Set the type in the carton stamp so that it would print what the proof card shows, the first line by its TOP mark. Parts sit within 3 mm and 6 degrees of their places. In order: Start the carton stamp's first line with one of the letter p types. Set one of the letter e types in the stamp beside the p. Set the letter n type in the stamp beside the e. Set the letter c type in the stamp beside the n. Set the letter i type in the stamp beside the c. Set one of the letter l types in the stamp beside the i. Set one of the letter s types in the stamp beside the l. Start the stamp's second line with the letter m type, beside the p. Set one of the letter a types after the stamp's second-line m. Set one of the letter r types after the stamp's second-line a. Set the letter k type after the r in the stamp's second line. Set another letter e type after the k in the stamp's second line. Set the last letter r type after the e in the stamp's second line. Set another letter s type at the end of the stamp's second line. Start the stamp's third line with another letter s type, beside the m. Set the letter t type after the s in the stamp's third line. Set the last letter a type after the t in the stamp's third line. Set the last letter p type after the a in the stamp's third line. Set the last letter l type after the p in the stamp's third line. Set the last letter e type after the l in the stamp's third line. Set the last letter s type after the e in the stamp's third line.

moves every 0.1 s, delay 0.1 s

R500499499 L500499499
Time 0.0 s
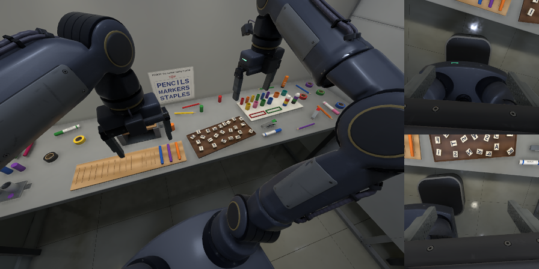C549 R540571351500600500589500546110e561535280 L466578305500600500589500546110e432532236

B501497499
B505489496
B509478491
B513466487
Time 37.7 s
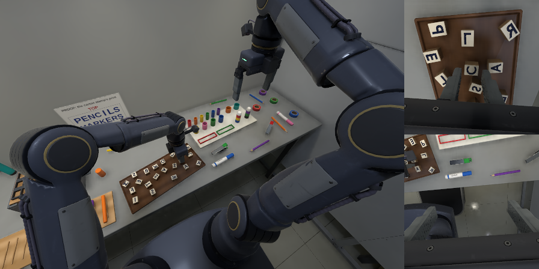C549 R540571351500600500589500546110e561535279 L476652341500600500546500411031e439554283

L499499499
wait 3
L499507498
L499514498
L499515498
L499510499
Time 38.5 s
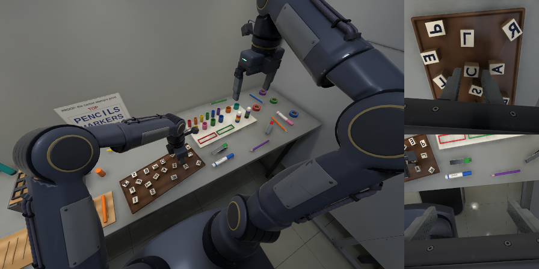C549 R540571351500600500589500546110e561535279 L475656341500600500546500411031e439556285

L499505499
L500501499
hold
hold
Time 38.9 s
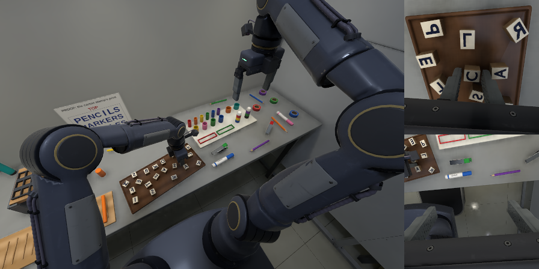C549 R540571351500600500589500546110e561535279 L475658341500600500546500411031e439557286

L500499499500500500469
hold
hold
hold
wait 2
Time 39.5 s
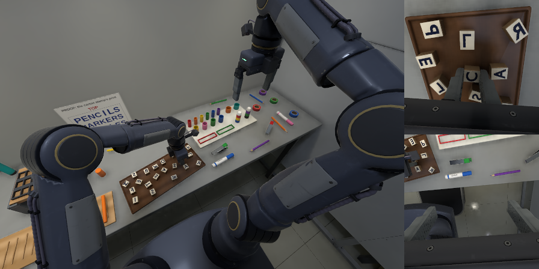C549 R540571351500600500589500546110e561535279 L475658341500600500546500411023e439557286

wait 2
L499493499
L498485498
L492473497500499500500
L483466496500497500500
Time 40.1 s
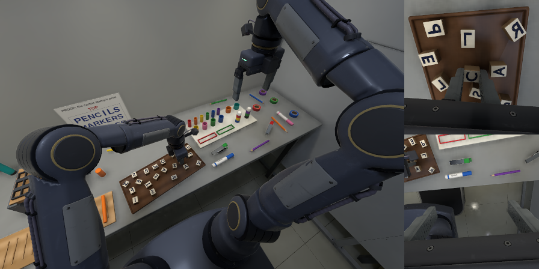C549 R540571351500600500589500546110e561535279 L475654340500600500546500411023e438554283

L468467495500492500500
L454473493500487500500
L446479491500479500500
L444482491500472501500
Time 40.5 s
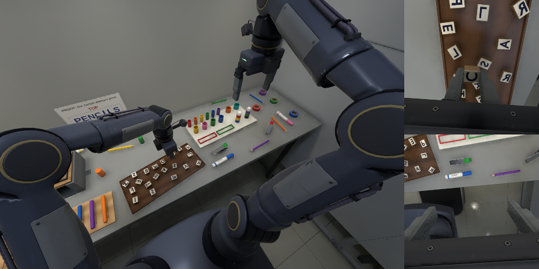C549 R540571351500600500589500546110e561535279 L460641338501600500559500419023e429547272

L445486491500465501500
L444487491500458500500
L443489491500455500500
L444490491500455500500
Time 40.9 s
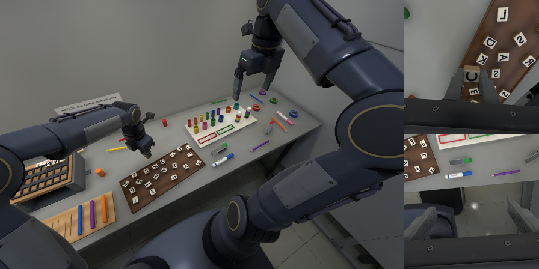C549 R540571351500600500589500546110e561535280 L436635335500600500593500463023e423543264

L444491491500455500500
L444491492500455500500
L443492492500454500500
L443493491500454500500
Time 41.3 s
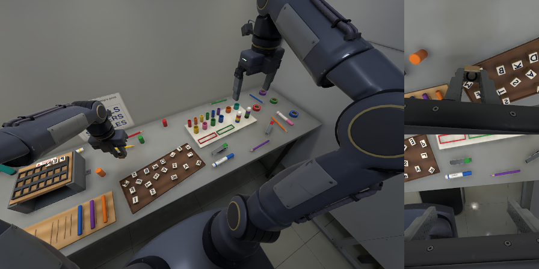C549 R540571351500600500589500546110e561535280 L411632332500600500595500531023e419543259

L444494491500455500500
L442494491500453500500
L444496491500455500500
L443496491500454501500
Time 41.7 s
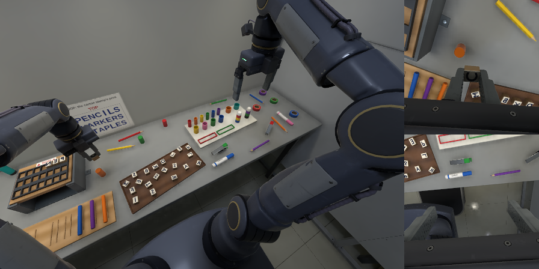C549 R540571351500600500589500546110e561535280 L387629328501600500554499584023e415545261

L444497491500455501500
L443497491500456500500
L443499491500461500500
L445500492500466500500
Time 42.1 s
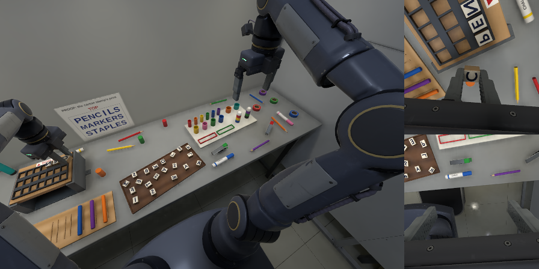C549 R540571351500600500589500546110e561535279 L362628325500600500491500600023e408552266

L451502492500473500500
L458504493500480501500
L472505495501489501500
L485505497501495501500
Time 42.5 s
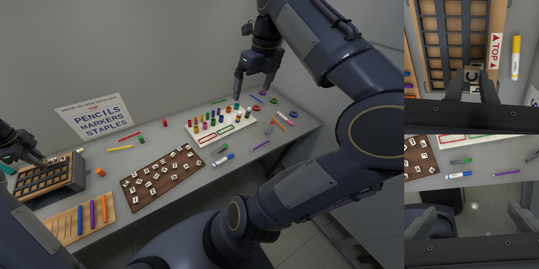C549 R540571351500600500589500546110e562535279 L342630322500600500456500590023e400561270

L495503499
L499501499
hold
hold
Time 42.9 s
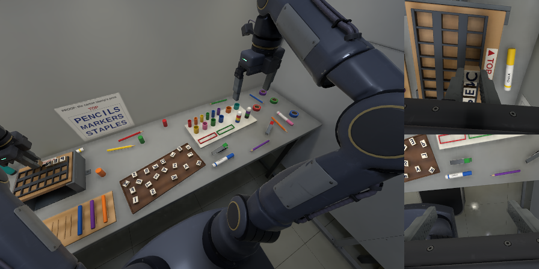C549 R540571351500600500589500546110e561535279 L340631321500600500453500588023e399562271

L501506500
L501512501
L501514500
L501512499
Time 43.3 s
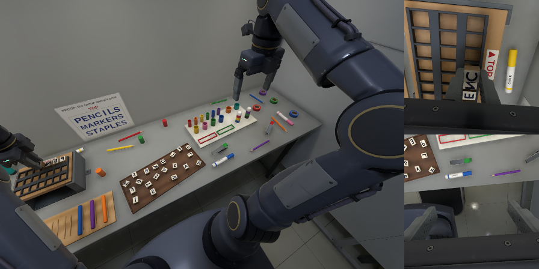C549 R540571351500600500589500546110e562535279 L340635322500600500454500589023e399563271

L500512499500500500500
L500512499
L500510499
hold
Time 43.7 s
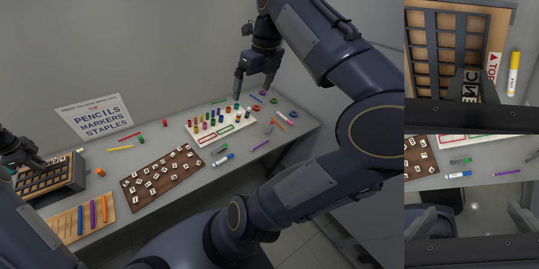C549 R540571351500600500589500546110e561535280 L339638322500600500454500589023e398564272

L500504499
L500501499
L500500499
hold
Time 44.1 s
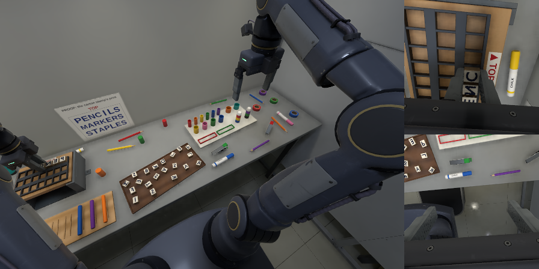C549 R540571351500600500589500546110e561535280 L340638322500600500454500589023e398564272

hold
L500500499500500500510
L500500499500500500508
hold
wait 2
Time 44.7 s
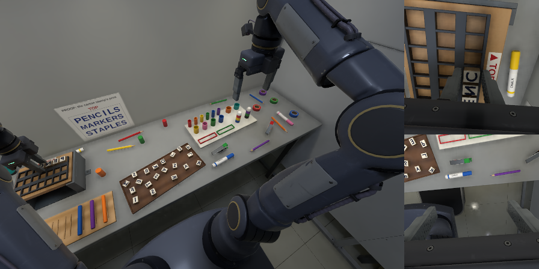C549 R540571351500600500589500546110e562535279 L340638322500600500453500589031e398564272

hold
L501499499
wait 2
L500492499
L503485498
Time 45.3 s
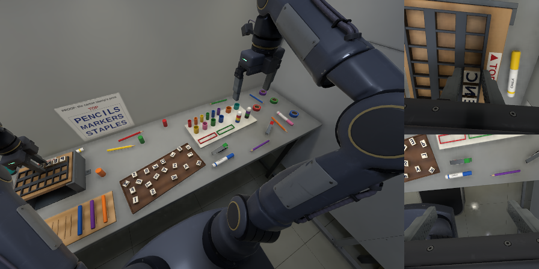C549 R540571351500600500589500546110e562535279 L340638322500600500454500589031e398563272

L519482494
L536484489500501500500
L551489486
L559494483500502500500
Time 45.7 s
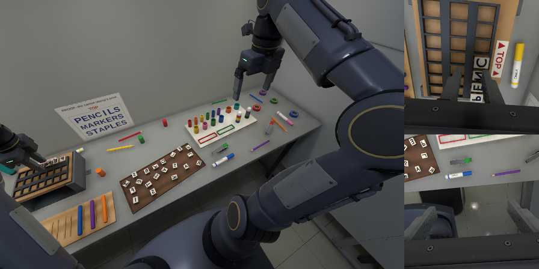C549 R540571351500600500589500546110e562535279 L350631319500600500454500589031e408551265

L561499482
L563501482500502499500
L561504482499502499500
L562506482499502500500
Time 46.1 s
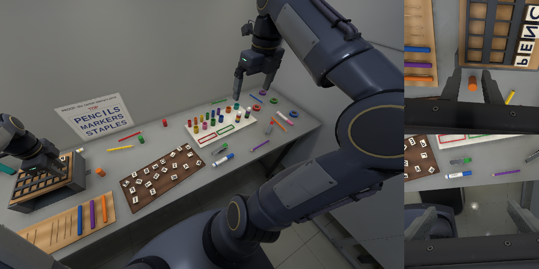C549 R540571351500600500589500546110e561535280 L376631312500600501457499590031e419539251

L561507482500502500500
L560509482500502499500
L560511482500502499500
L560514482499502499500
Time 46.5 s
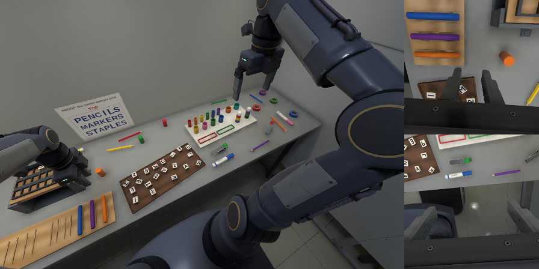C549 R540571351500600500589500546110e561535280 L402635304500600500459499591031e426534240

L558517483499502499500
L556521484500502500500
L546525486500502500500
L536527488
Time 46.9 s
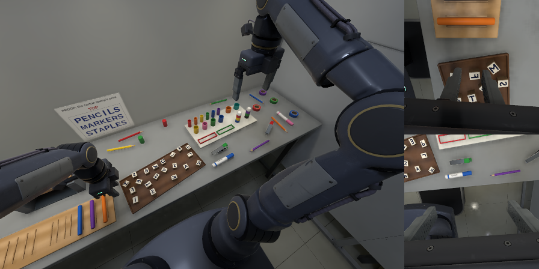C549 R540571352500600500589500546110e561535280 L427643298499600500462500593031e431533239

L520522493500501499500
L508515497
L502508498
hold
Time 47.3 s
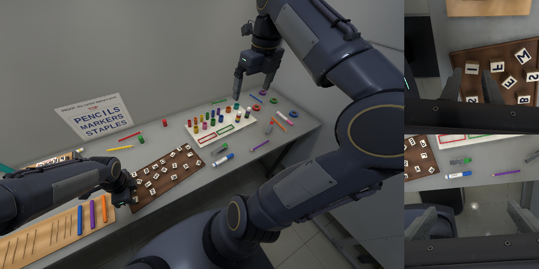C549 R540571352500600500589500546110e561535280 L434652295500600500463500593031e434534245

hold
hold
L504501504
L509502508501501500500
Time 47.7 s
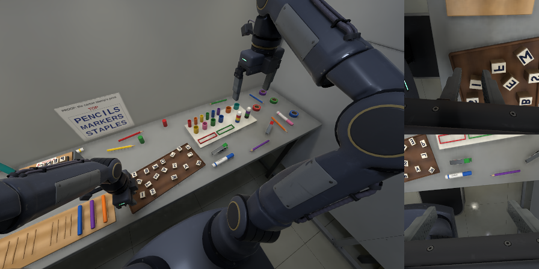C549 R540571352500600500589500546110e561535280 L435652296500600500463500593031e434534246

L509501508
L506501505500501500500
L503507501
L501512500
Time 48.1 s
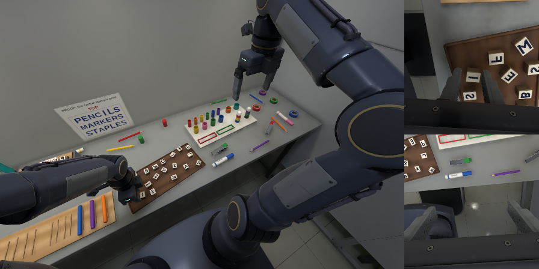C549 R540571352500600500589500546110e561535280 L438653299500600500465500594031e436535249

L500512499
L500509499
hold
L500501498
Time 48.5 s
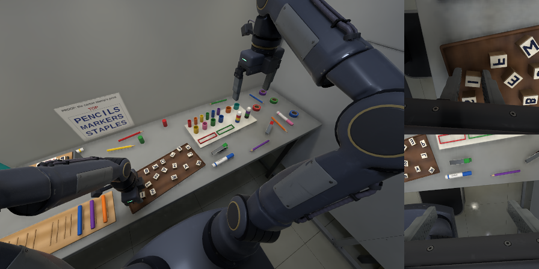C549 R540571352500600500589500546110e561535280 L438658299500600500465500594031e437536253

hold
hold
L500494499
L500488499
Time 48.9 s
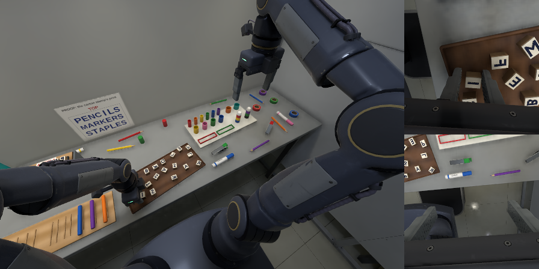C549 R540571352500600500589500546110e561535280 L438658299500600500465500594031e437536252

L500485499
L500486499
L500492499
hold
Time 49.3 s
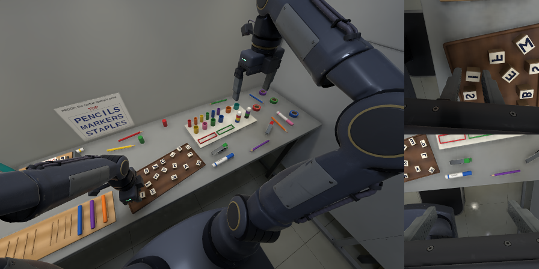C549 R540571352500600500589500546110e561535280 L438652299500600500465500594031e436534248

hold
L502500502
L505501504
L506502504
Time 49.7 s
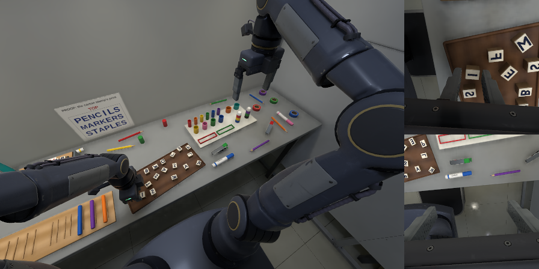C549 R540571352500600500589500546110e561535280 L439652300500600500465500594031e436534249

L505502502
L502506500
L500511499
L500512499
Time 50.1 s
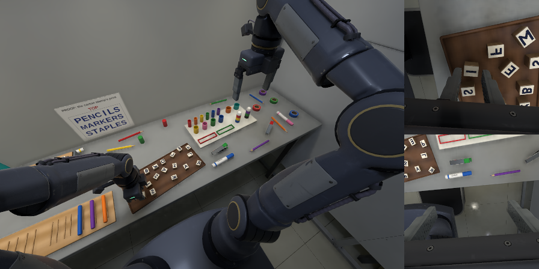C549 R540571352500600500589500546110e561535280 L440655301500600500465500594031e438535252

L500510499
hold
hold
hold
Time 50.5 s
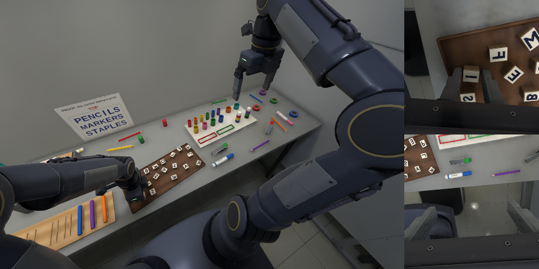C549 R540571351500600500589500546110e561535280 L440658301500600500465500594031e438536254

L500500499500500500469
hold
hold
hold
hold
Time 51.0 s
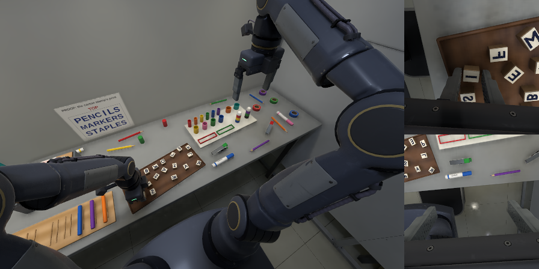C549 R540571352500600500589500546110e561535280 L440658301500600500465500594023e438536255

hold
hold
hold
L500492499
L498484499
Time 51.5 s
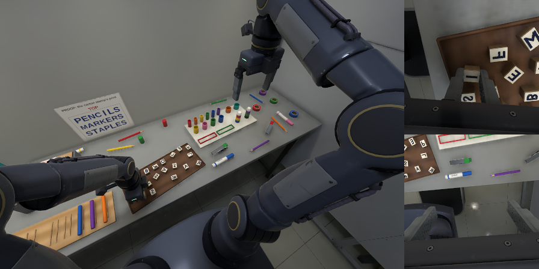C549 R540571352500600500589500546110e561535280 L440657301500600500465500594023e438536253

L492472500
L483463502
L467461505500499500500
L452467507
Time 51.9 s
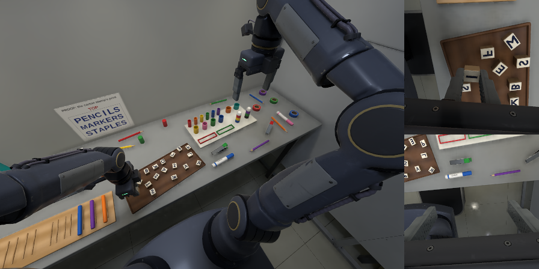C549 R540571352500600500589500546110e561535280 L433643302500600500464500593023e433533243

L444474508500498500500
L441479509
L440483510500498501500
L440485510500497501500
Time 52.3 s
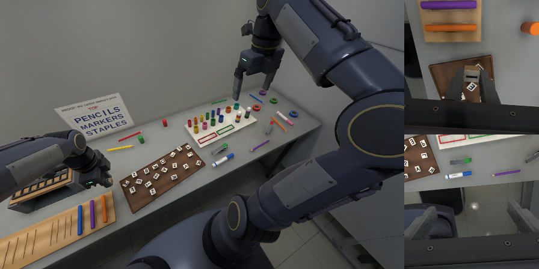C549 R540571352500600500589500546110e561535280 L408634306500600500462500592023e426535242

L440488510
L439489510500498500500
L440491509500497500500
L440492509501497501500
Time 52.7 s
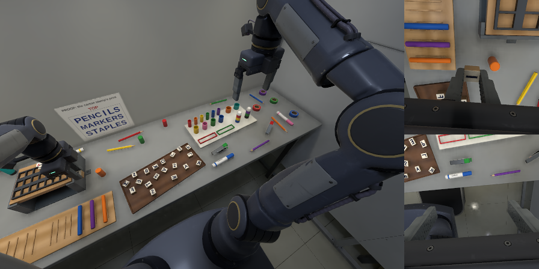C549 R540571351500600500589500546110e561535280 L382629311501600500458501591023e420539250

L438494510501498501500
L438496510500498501500
L440498510500498501500
L440499510501498501500
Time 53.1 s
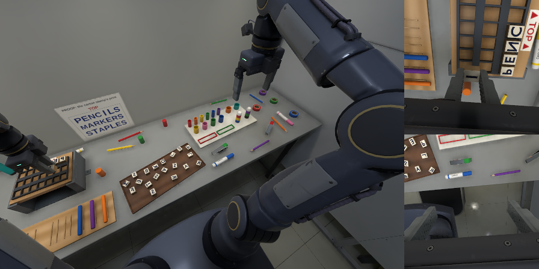C549 R540571351500600500589500546110e561535279 L355627315500600500455500589023e409549262

L447502509501498500500
L456506507
L471508504500499501500
L484507503
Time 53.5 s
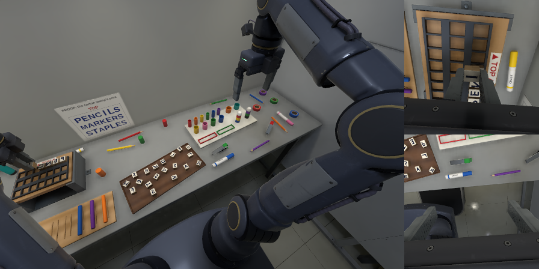C549 R540571351500600500589500546110e562535279 L336630318501600500454500589023e397563270

L494504501
hold
hold
hold
hold
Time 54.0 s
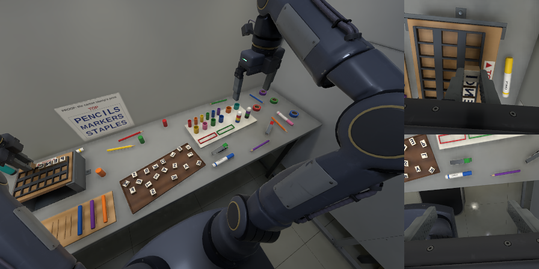C549 R540571351500600500589500546110e562535279 L334631319500600500453500588023e396565271

L501506499
L502513499
L502514500
L501511500
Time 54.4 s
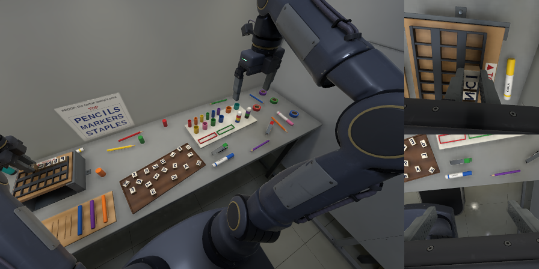C549 R540571351500600500589500546110e562535279 L335635319500600500453500588023e396565271

L500512499
L500512499
L501511499
L501507499
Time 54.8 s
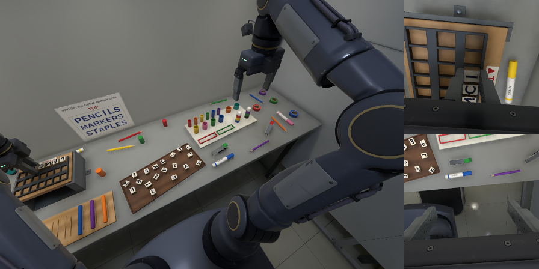C549 R540571351500600500589500546110e561535280 L334638319500600500453500588023e395566272

L501504499
L501501499
L501500499
hold
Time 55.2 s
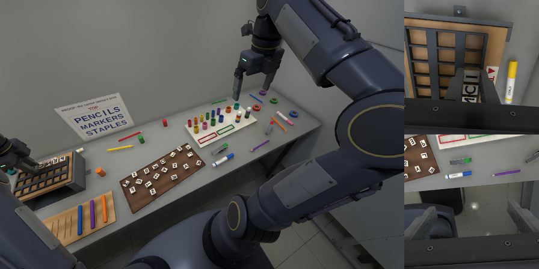C549 R540571351500600500589500546110e561535280 L334638319500600500453500588023e396566271

hold
L501500499500500500510
L501500499500500500508
hold
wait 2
